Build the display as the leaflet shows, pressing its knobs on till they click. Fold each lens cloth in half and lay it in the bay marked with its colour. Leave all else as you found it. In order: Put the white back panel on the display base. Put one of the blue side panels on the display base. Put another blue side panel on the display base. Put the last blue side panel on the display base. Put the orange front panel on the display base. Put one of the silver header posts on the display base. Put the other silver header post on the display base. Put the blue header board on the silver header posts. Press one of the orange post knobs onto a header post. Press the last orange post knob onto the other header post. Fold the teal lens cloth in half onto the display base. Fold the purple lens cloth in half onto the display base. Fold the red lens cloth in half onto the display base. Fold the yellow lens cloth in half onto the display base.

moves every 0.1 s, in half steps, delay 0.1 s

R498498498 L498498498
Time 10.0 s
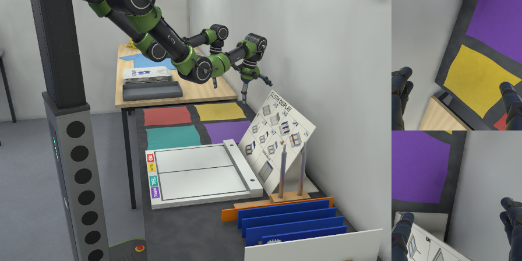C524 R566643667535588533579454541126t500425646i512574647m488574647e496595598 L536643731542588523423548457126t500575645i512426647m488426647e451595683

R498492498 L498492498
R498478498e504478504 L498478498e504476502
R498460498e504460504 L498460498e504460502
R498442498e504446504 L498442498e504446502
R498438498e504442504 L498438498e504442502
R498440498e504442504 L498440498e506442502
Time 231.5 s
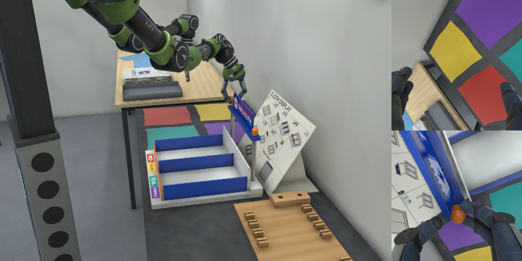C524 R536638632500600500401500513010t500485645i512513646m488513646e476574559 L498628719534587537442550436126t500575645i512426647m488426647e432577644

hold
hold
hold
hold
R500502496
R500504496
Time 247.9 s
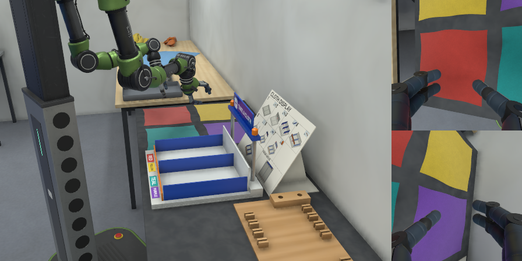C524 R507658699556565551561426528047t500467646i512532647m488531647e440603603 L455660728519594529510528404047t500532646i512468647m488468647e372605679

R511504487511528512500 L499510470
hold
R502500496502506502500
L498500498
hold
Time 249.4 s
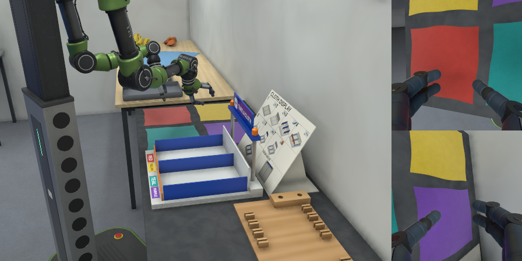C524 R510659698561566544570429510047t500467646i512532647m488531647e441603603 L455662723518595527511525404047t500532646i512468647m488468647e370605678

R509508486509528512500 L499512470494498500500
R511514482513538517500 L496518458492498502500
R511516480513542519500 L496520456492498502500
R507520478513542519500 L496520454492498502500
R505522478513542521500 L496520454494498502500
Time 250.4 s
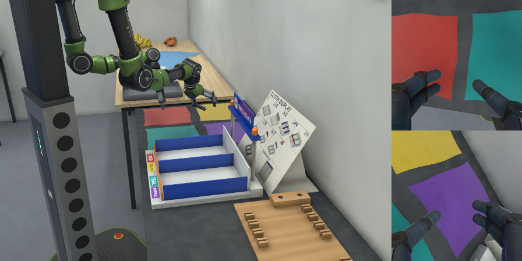C524 R512667690560576523578449465047t500467646i512532647m488531647e441603602 L454669708514597519513517402047t500532646i512468647m488468647e367605675

R489532478509542524500 L492524454492500504500
R487532479507542526500 L492524452492500504500
R483532479507540526500 L490524452492498504500
R483532481507540526500 L490524452
R479532481507540526500 L488526454494498504500
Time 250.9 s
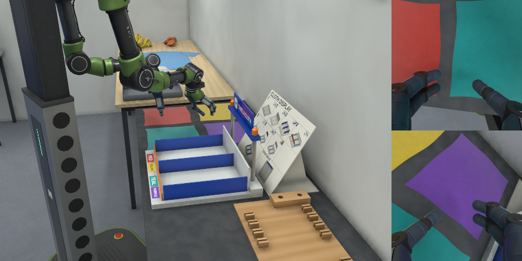C524 R510674686551585511571465439047t500467646i512532647m488531647e442603602 L453675698511598514513512402047t500532646i512468647m488468647e366605674

R477532483507540526500 L486526453492498504500
R475532483505540528500 L486526455492500504500
R473530485505540528500 L486526453492500504500
R473530487505540528500 L486528455494500504500
R472528489505540528500 L484528455494498506500
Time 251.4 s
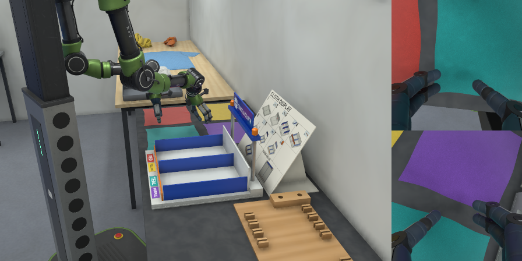C524 R505681682535594502556481419047t500467646i512532647m488531647e443603602 L450680688508599509513508401047t500532646i512468647m488468647e364606673

R472528489505540528500 L482528455494498506500
R470526491505540528500 L480528455494498506500
R468524493505538528500 L480528455494500506500
R470522495505536526500 L478528457494500506500
R472518499503534524500 L480526461494500506500
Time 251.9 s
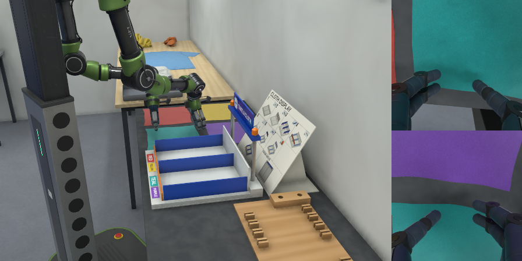C524 R499687680515599498533493406047t500467646i512532647m488531647e443603602 L447686679503600505514505401047t500532646i512468647m488468647e362606673

R476514499503528520500 L483520469
R482510501503520516500 L487516477496500504500
R488506499502512510500 L491508484
L496504492
hold
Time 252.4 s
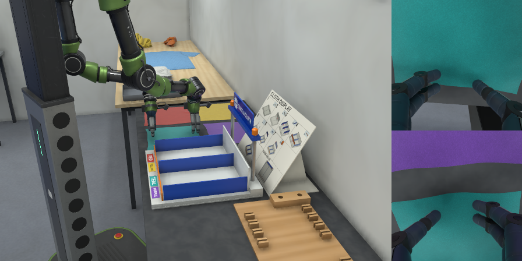C524 R494691680501600498515498401047t500467646i512532647m488531647e444603602 L444691673500600502514502401047t500532646i512468647m488468647e362606673

hold
hold
R498506500 L498506500
R498516500 L496514500
R498522500 L496522500500498498500
R498524500 L498524502
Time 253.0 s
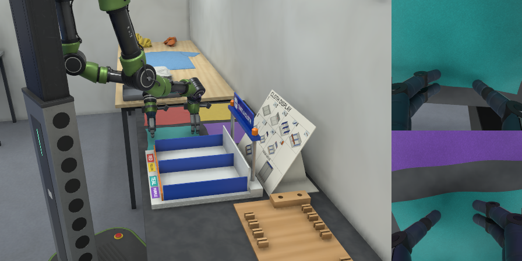C524 R494692680500600499514499401047t500467646i512532647m488531647e444603603 L444692673499600502514502401047t500532646i512468647m488468647e362606673

R496520500 L498522502
R498518500 L498516500
R498512500 L498512498
R498508500 L498510498
R498506500 L498508498
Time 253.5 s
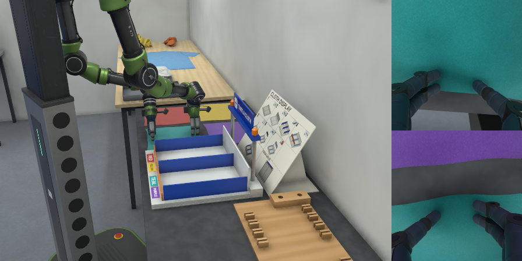C524 R494696680500600499514499401047t500467646i512532647m488531647e446602604 L444696673500600502515502401047t500532646i512468647m488468647e363606673

R498506500 L498506500
hold
R498504498498500500500
hold
Lt500501500
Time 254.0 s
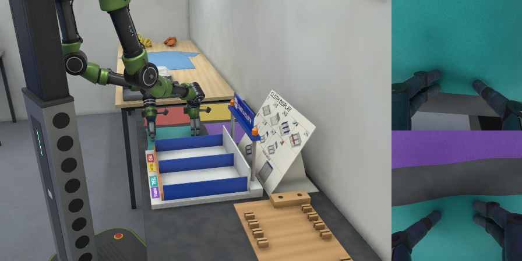C524 R494697680501600499514499401046t500468645i512532647m488531647e446602605 L444697673500600502515502401047t500532646i512468647m488468647e364606673

Rt500498500
hold
Rt500504500i500495500m500495500 Lt500495500i500505500m500505500
hold
Rm500495500 Li500505500m500505500
Rt500504500i500495500m500495500 Lt500495500i500505500m500505500
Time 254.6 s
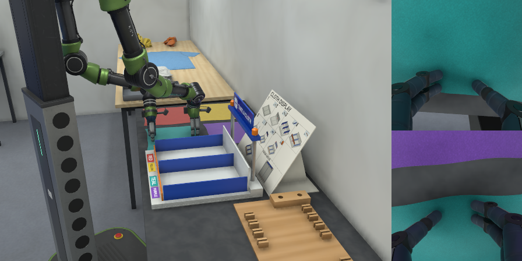C524 R494697681500600499514499401041t500469645i512528647m488528647e446602605 L444697673500600502515502401043t500531646i512472647m488471647e364606673

Rt500504500i500495500m500495500 Lt500495500i500505500m500505500
Rt500499500i500495500m500495500 Lt500495500i500505500m500505500
Ri500495500m500495500 L498504500t500495500i500505500m500506500
Rt500499500i500495500m500495500 Lt500494500i500505500m500506500
Ri500495500m500495500 L498504500i500505500m500506500
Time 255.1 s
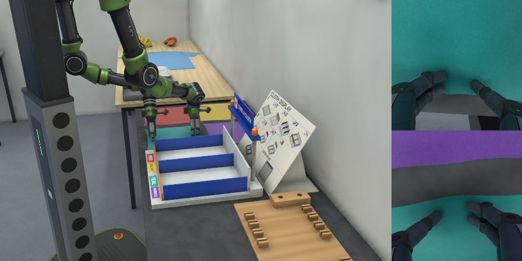C524 R494697680500600498514498401035t500469645i512522647m488522647e446602605 L444697673500600502515501401034t500528646i512478647m488476647e364606673

Ri500495500m500495500 Lt500494500i500505500m500506500
Rt500500501i500495500m500495500 Lt500493500i500505500m500506500
Ri500499500m500495500 Lt500493499i500505500m500507499
Rm500495500 Lt500493499i500505500m500507499
Rm500495500 Lt500492499i500505500m500507499
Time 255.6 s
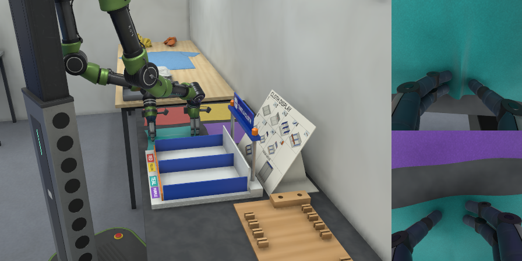C524 R494697680500600498514498401031t500469646i512521647m488515647e446602605 L444697672500600501515501401025t500526646i512485647m488483647e364606673

Rt500499500m500495500 Li500506500m500505500
Rm500495500 Li500506500m500505500
Rm500495500 Lt500493499i500506500m500505500
R498504498m500494500 Li500506500m500505500
Rm500494500 Lt500493500i500506500m500505500
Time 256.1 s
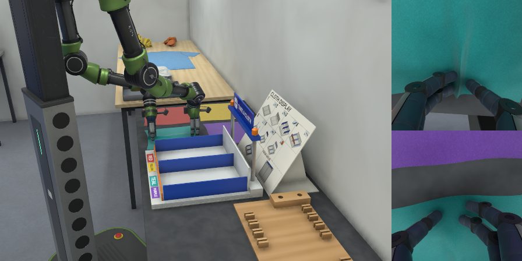C524 R494697680500600498514498401029t500469646i512521647m488509647e446602605 L444697672500600501515501401013t500522646i512493647m488491647e364606673

Rt500504499i500496499m500496498 Li500506500m500505500
Rt500515496i500489496m500489494 Lt500494500m500505500
Rt500523492i500483494m500483491 Lt500493499m500506500
Rt500524491i500483493m500483491 Lt500492499
Ri500487495m500487494
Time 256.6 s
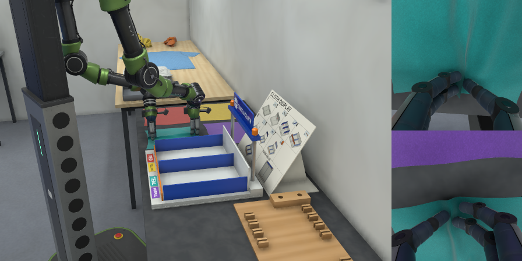C524 R494698680500600498514498401002t500484641i512509643m488498642e447602606 L444697672500600501515501401002t500517647i512499647m488498647e364606673

Rt500513496i500492498m500488496 Lt500492499
Ri500495499m500487495 Lt500492499
Rt500513495i500496499m500486494 Lt500491499
Rt500514494i500495499m500485493 Lt500491498i500502499
Rt500515494 Lt500487495i500509496m500509496
Rm500485493 Lt500478489i500516492m500516492
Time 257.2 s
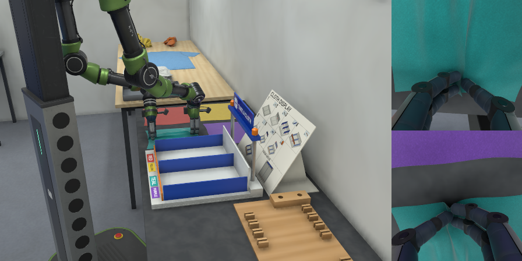C524 R494697680500600498514498401000t500486642i512500641m488497644e446602605 L444697672501600501515501401000t500515648i512497648m488498648e364606673

Rt500516493i500495498 Lt500471484i500521488m500521488
Ri500494498
hold
Rm500485492
Rt500517493
Ri500495497
hold
Rt500517492i500494497
R498502498
R498498498 L498500502
R496492498 L498494504
